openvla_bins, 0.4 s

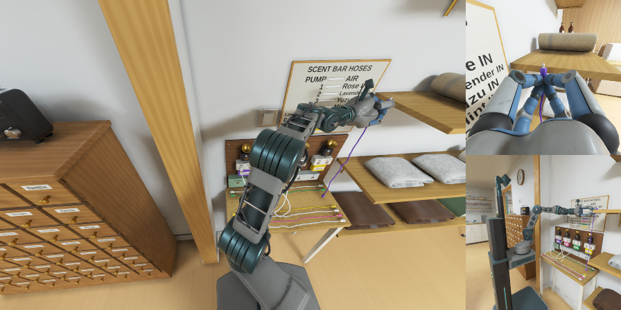R 537 -170 575, 94 -21 26, 23 97 -4, 6, tips 0 -14 157, 15 0 157, 0 11 158, -9 0 158. Base. Camera 810, 0 -75 -66

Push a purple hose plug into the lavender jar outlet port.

128 128 128 128 128 128 0 128 128 128 128 128 128 128 128 128 128 128 128 128 128 128
